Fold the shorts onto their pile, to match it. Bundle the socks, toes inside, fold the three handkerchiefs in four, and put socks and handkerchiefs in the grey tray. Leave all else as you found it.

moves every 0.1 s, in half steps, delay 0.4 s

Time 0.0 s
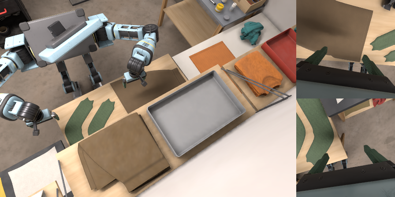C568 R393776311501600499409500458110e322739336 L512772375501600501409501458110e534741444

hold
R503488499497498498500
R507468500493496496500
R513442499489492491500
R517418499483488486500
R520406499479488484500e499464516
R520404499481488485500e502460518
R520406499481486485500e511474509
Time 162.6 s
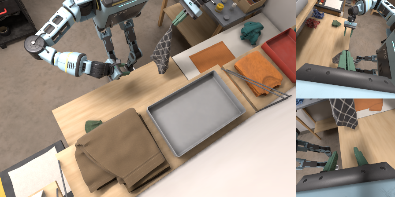C568 R500757391565564540553500415050e390716391 L557691421440571463447500585001e618675510

hold
hold
hold
hold
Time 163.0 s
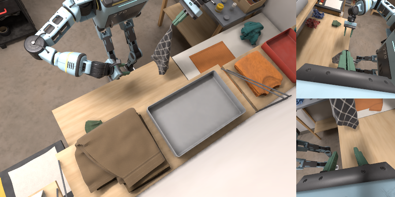C568 R500757391565564540553500415050e390716391 L557691421440571463447500585001e618675510

hold
hold
hold
hold
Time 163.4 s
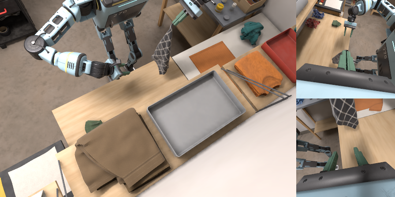C568 R500757391565564540553500415050e390716391 L557691421440571463447500585001e618675510

hold
hold
hold
hold
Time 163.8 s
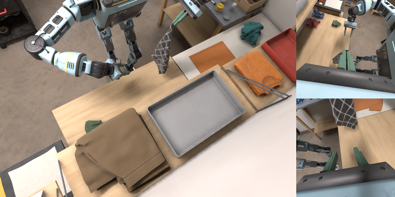C568 R500757391565564540553500415050e390716391 L557691421440571463447500585001e618675510

hold
R502500501 L499500497500492500500
R504502501501500498500 L498500492503484499500e501500503
R504502501502500497500 L499500487503474499500
R506502502503500495500 L498502484504468501500
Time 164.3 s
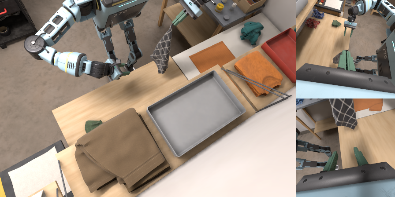C568 R500757391565564540553500415050e390716391 L557691421440571463447500585001e618675510

R507502500503500495500 L498502484504464501500
R507504500503500495500 L497502483504464498500e493484500
R507504500503500495500 L498502484504464498500e494492491
R509504501503500495500 L499504483504464501500e492490490
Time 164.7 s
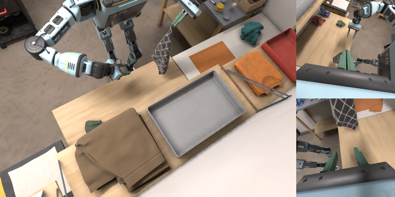C568 R501757391566563541553500415050e390717391 L557691419446572455435499576001e618674510

R508502503503500495500 L499502483504464501500e490488486
R506500502502500494500 L500500486504464498500e488486482
R506502502502500494500 L499502487504464498500e488486482
R509504501503500495500 L498502484504464501500e486488477
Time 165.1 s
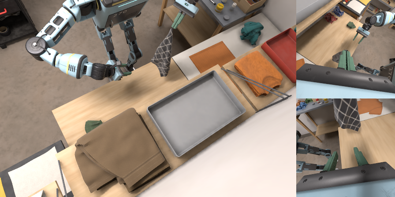C568 R502758391568559543553501415050e391718391 L557692415461574445417497555001e616670510

R509504501 L500502486504464501500e484488473
R507502500502500497500 L500502486506464499500e483488472
R506502502503500495500 L499502487506464499500e482490469
R506504502503500495500 L499502487503464499500e481492466
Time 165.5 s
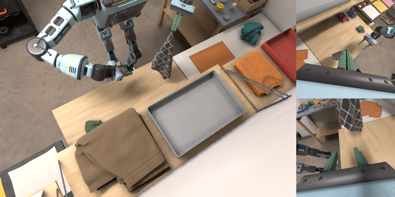C568 R504758392571555544553500415050e392719391 L557692412478576438405497530001e614668507

R507502500503500495500 L500502488503464499500e480492465
R509502501503500495500 L500502488506464499500
R508504503503500495500 L499502487506464499500
R506504502503500495500 L498502489506464499500e470484466
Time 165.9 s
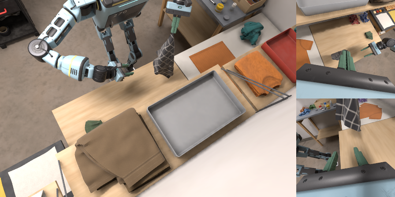C568 R506759392572552546553500415050e393721390 L557692409495578437400496503001e610665500

R506502502503500495500 L499504490504464501500e473496461
R509502501502500494500 L499504490503464499500e470492466
R509504501503500495500 L499502490504466498500e463484469
R506502502502500497500 L498500492504466498500e461480472
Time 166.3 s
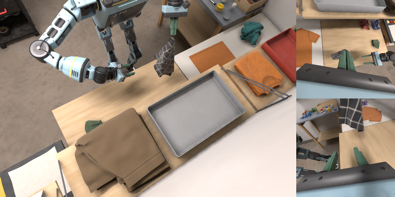C568 R507760392574548547553500415050e393722390 L557692406513580441403498475001e604662493

R504502501502500497500 L498502492503472499500
R504502501502500497500 L499502494503480499500
hold
L500500500500496500500
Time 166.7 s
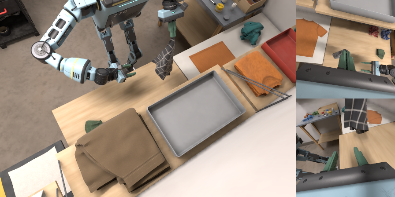C568 R509760393576544548553500415050e394724390 L556693404528581449413499450001e597659485

hold
hold
hold
hold
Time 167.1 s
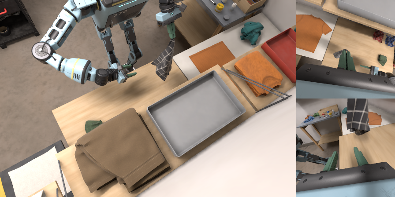C568 R510760393577542548553500415050e395725390 L556693403535582454420500440001e592657481

hold
L498500499
hold
hold
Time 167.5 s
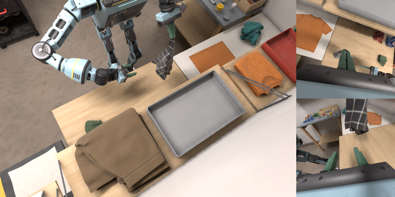C568 R510760393577542548553500415050e395725390 L556693403535582454421500439001e592657481

hold
hold
hold
hold
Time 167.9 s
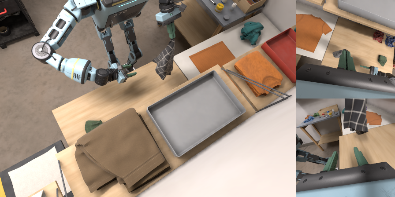C568 R510760393577542548553500415050e395725390 L556693403535582454421500439001e592657481

hold
hold
hold
R502494508499508502500
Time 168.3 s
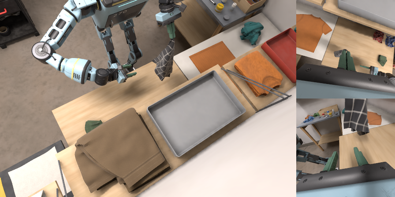C568 R510760393577542548553500415050e395725390 L556693403535582454421500439001e592657481

R504486519498516503497
R506480528498524506500
R511476531498530506496
R512478529498530503500e486462503
R512486522498526503500
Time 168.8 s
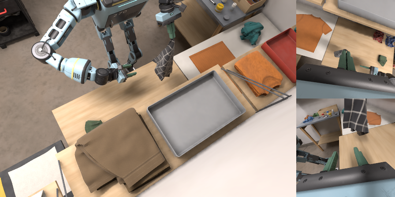C568 R510760393578543546551500414050e394724390 L556693403535582454421500439001e592657481

R511488519499524504500
R512492518499522504500 L500498500
R515494514499518504500
R514496512499518504500
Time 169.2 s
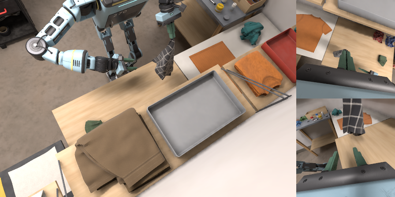C568 R512755400584546529533500405045e390718391 L556693403535582454421500439001e592657481

R516498508499520502500
R524498506500524493500
R531500508499526487500e523568498
R535500509497526483500e531584501
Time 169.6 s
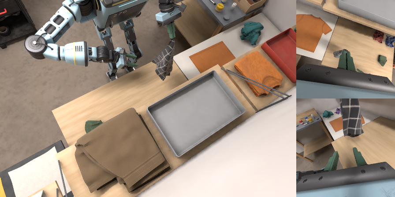C568 R515753404586549515517500401045e392714390 L556693403535582454421500439001e592657481

R539502509496530481500e541592503
R543506511497530479500
R543506511497530479500
R535510509498526482500
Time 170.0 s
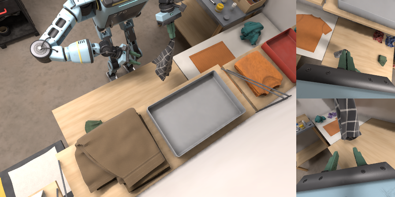C568 R520753406589546500500499400045e396723389 L556693403535582454421500439001e592657481

R526508508497518486500
R514504504497510493500
hold
R500502500
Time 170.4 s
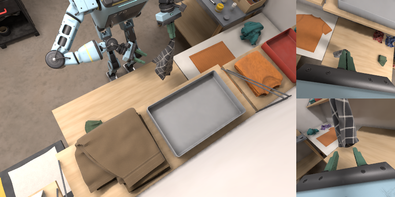C568 R529754408592532479478499402045e407743391 L556693403535582454421500439001e592657481

hold
hold
hold
hold
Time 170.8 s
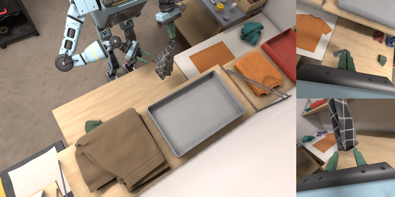C568 R532755409592526470469500405045e412753394 L556693403535582454421500439001e592657481

hold
hold
hold
R507502497500500500497
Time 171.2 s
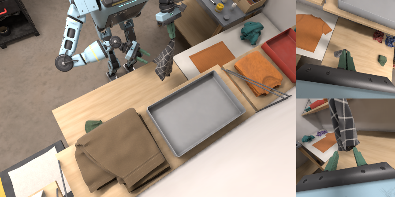C568 R532755409592526470469500405045e412753394 L556693403535582454421500439001e592657481

R515504495
R523506494
R528508490
R530508491
R528508490
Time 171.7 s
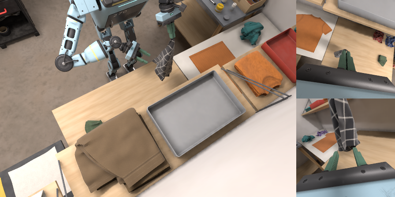C568 R533756409592526470469500405042e413753394 L556693403535582454421500439001e592657481

R523506491
R516504494
R508502498
R503500499
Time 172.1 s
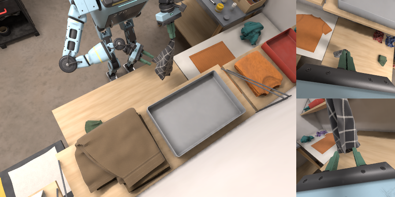C568 R539757407592526470469500405042e418755393 L556693403535582454421500439001e592657481

hold
R500500500500500500485
hold
hold
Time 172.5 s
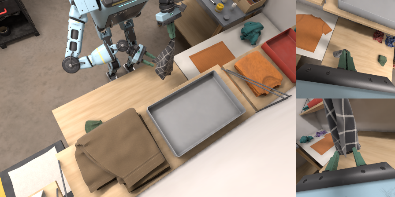C568 R543758406592526471470500405042e421755393 L556693403535582454421500439001e592657481

hold
R500500500500500500486
hold
hold
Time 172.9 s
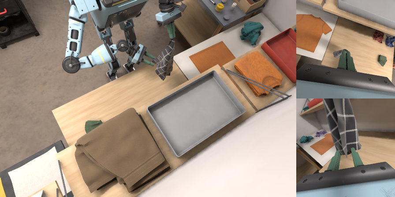C568 R543758406592526471470500405028e421755393 L556693403535582454421500439001e592657481

hold
R500500500500500500486
hold
hold
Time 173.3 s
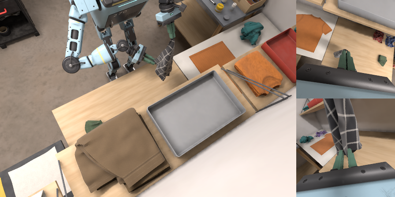C568 R543758406592526471470500405013e421755393 L556693403535582454421500439001e592657481

hold
hold
hold
hold
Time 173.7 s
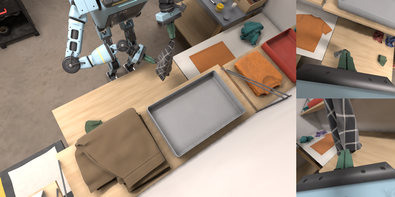C568 R543758406592526471470500405001e421755393 L556693403535582454421500439001e592657481

hold
hold
hold
hold
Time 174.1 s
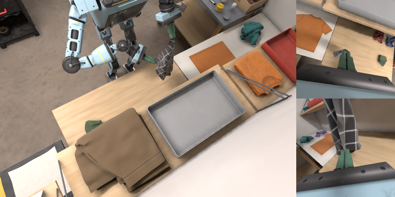C568 R543758406592526471470500405001e421755393 L556693403535582454421500439001e592657481

hold
hold
hold
hold
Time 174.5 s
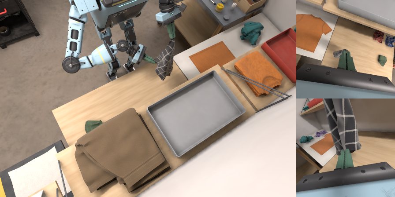C568 R543758406592526471470500405001e421755393 L556693403535582454421500439001e592657481

R492496497501496503500e492480487 L502504504502508501500
R483492496501492506500e482462481 L505506508504516501500
R477488495502488511500e472448477 L507510514506524502500
R471482493502484516500 L508514517506530502500
R469482492502484516500 L510518518508532503500
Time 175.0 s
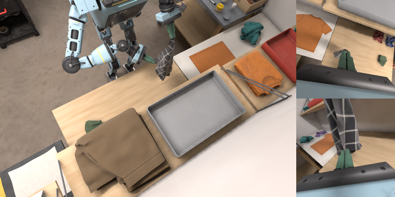C568 R543758406592526471470500405001e421755393 L556693403535582454421500439001e592657481

R469482492502484516500 L507518519508534503500
R469480492502484516500 L507518519506534502500
R469478492502484516500 L507518519506534502500e531522525
R473478494503482514500 L507518522508532503500
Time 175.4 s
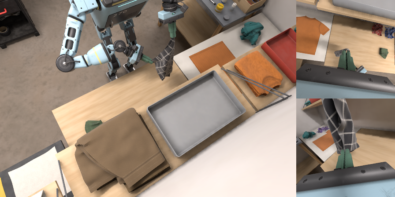C568 R538755405592533479478499402001e416744388 L557695406526584452411501454001e598660485

R473480494505482515500 L507518522508532503500
R476480494502484516500 L507520519508534503500
R477478495502484516500 L506520520506534502500
R477478495499484516500 L507520522504532501500
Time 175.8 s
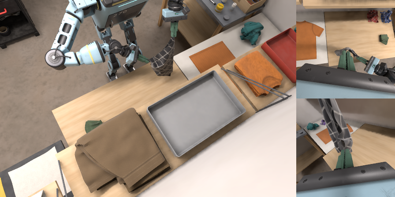C568 R531751403589544490490498401001e408730385 L559700410512587452402502479001e606666490

R479476496496484517500 L506520520500532500500
R479478496493484517500 L507520519496532499500
R479478496491484518500 L507520519494532498500e522524531
R480476494489484517500 L507522519492534497500
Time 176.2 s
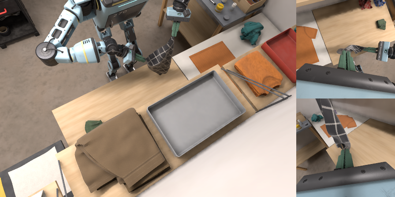C568 R525746401584554502503499400001e403716384 L560704414499590456400501504001e612673494

R480476494489482517500e506470499 L504522519489534498500
R482476495489482517500e508468498 L504522519489532498500
R482476495487484516500 L505522518491532499500
R482474495486484517500 L505524518491532499500
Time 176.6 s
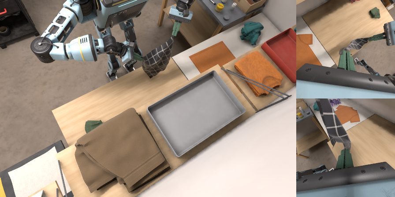C568 R520741400576564508515495401001e402709384 L562709419488589456404502529001e617679500

R483474496488484518500 L504526519491532499500
R484472495489484517500 L505526522491532499500
R486472493489484517500 L505526522491532496500
R486474496488484518500 L503526521489534498500
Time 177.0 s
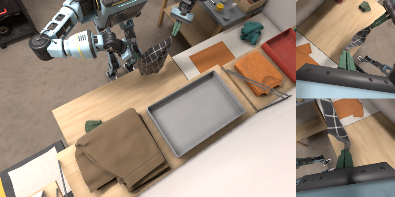C568 R516735399566574511529488405001e403702384 L563714423478586454415506552001e622686507

R488474497487484516500 L503526521491532499500
R491476496490488512500 L503520517494526498500
R494484498493492510500 L502514511494518498500
R497492498497494505500 L499508504
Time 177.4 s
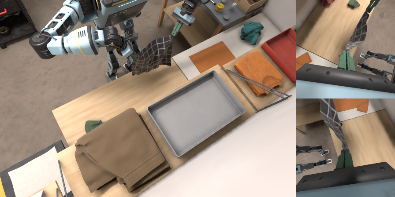C568 R512729398554583511542485411001e407697383 L564719428468583454430512571001e625694513

L499504502500502500500
R500500500500500500500
L500500500
hold
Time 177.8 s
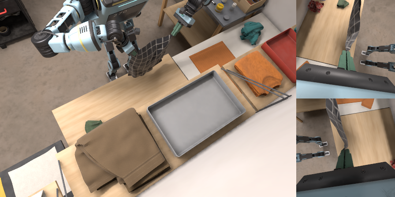C568 R510724397545589509552483416001e411693382 L564724431460581457446517583001e626699518

hold
hold
hold
hold
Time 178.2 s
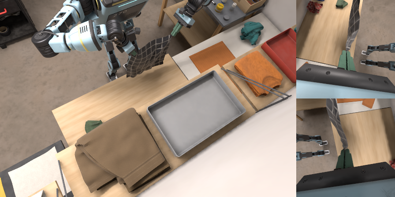C568 R510724397544589509553483417001e411693382 L564724432459581457447517583001e626700518

hold
hold
hold
hold
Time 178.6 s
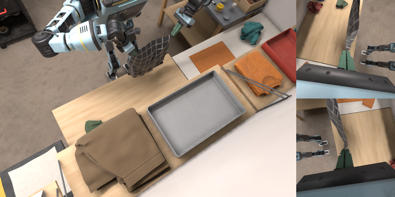C568 R510724397544589509553483417001e411693382 L564724432459581457447517583001e626700518

hold
hold
hold
hold
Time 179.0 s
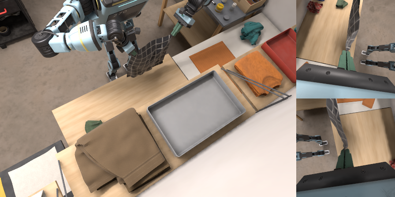C568 R510724397544589509553483417001e411693382 L564724432459581457447517583001e626700518

hold
R491504513 L491502513
R480506530502500501500 L482506531502502501500e501494520
R469512547503500502500 L473512549503502502500
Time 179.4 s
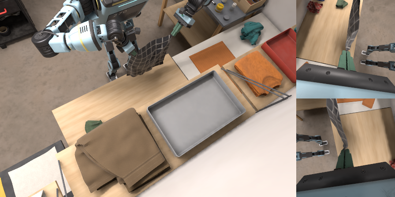C568 R510724397544589509553483417001e411693382 L564724432459581457447517583001e626700518

R462518559505500503500 L465520561505500503500
R461530560507500504500e472506510 L464530562507500504500
R463540552508498505500e475506510 L468540556507500504500
R473554537510498507500 L477556540509500504500
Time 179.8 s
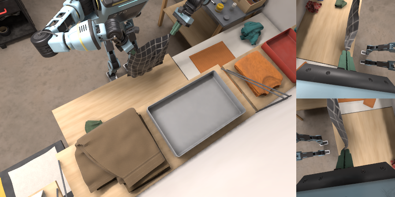C568 R508725400544589510553483417001e409693383 L562725435459581458447517583001e627699520

R484566521510500507500 L486568522510500507500
R492578509510500507500 L496576509510500507500
R499578502508500505500 L501576503510500507500
R502576497510500507500 L505576496511500505500e500524493
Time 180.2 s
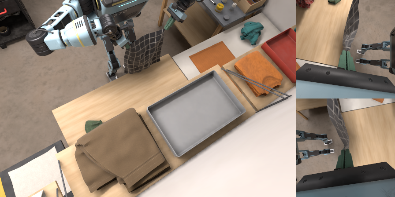C568 R499731413541590514553489416001e403694385 L555732448457581461447512584001e627701527

R506570487511500509500 L509572489512500503500
R517560470508500510500 L519560472512502503500
R527550455506500509500e533514486 L528548454512502503500
R532542447506500509500 L533540445512500503500
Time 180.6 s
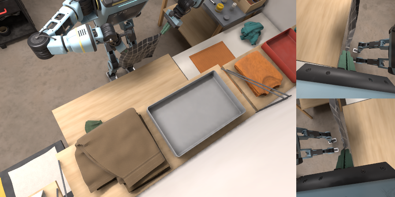C568 R497748416537591520554497416001e403702384 L553748451453582467446503584001e627708529

R534534444506500509500 L534536444511500502500
R536534442506500509500 L536534442509500501500
R536536442505500508500 L536534442509500501500e491510448
R536534442504500505500 L536534442507500500500e490508450
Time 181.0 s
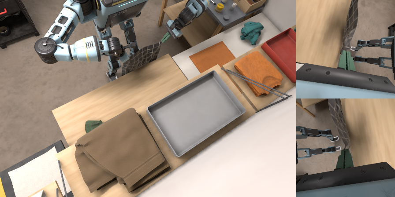C568 R501761410530591527554507416001e408708382 L557761445450583476447493585001e627713522

R537532443502500504500 L537532440504500501500e489512455
R536532442502500504500 L537532443504500501500
R537532440501500503500 L537530440504498501500
R538528439501500503500e557508497 L538528439503498499500
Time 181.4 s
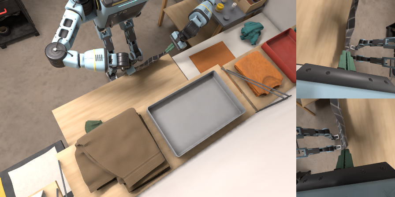C568 R509769397524592531553515417001e419711379 L565769432449584483448485584001e626717512

R538526439501500506500 L538528439503500499500
R539524440 L538526439504500498500
R538526439 L538526439
R539524437 L539522437e468508443
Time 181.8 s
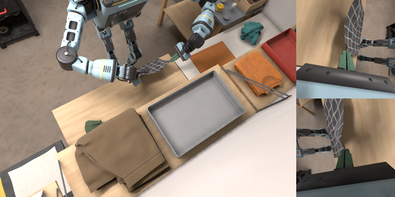C568 R517776384521592534553518417001e430715377 L573776419448584486448482583001e622720501

R540522438497500501500 L539522437498500499500e463506440
R540518438496500499500 L540520438497500498500
R538516439 L539518440
R531514449497500498500 L531516449497498498500
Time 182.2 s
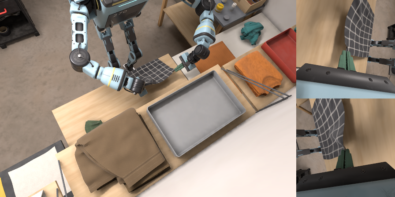C568 R526782370519592535553520418001e444718378 L582782406448585488448480583001e616724488

R523510460 L522512462
R513506477 L514506478
R504502493497502501500 L505502492499500497500
hold
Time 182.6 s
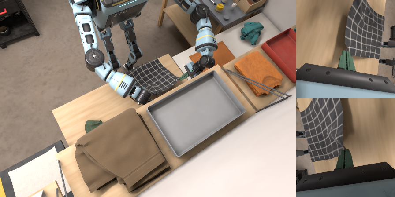C568 R535786357519592534553519417001e462722382 L590787392449585488448481583001e606726474

hold
hold
hold
R495492504497500498500 L493490507498500496500
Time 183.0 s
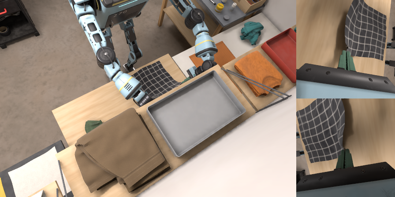C568 R538788351520593532553518417001e472723386 L594788387449585486448482583001e599727467

R486482510492500497500e438480471 L486478515494500494500
R476474518488500497500e419470466 L480470523492500490500
R475472524486498496500 L471468529492500487500
R471474529486498496500 L467470536490500486500e548470555
